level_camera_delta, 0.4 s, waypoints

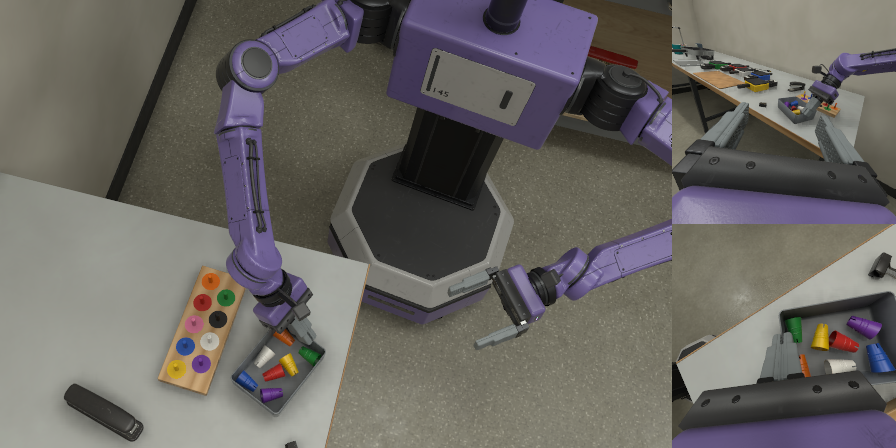R 52 1482 466, 46 82 -35, -60 -1 -80, 2. L 328 1355 466, -92 7 -38, -37 5 93, 94. Camera 1530, 7 90 42, 100 -7 0

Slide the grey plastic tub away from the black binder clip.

R528500596500500500501 L500500500
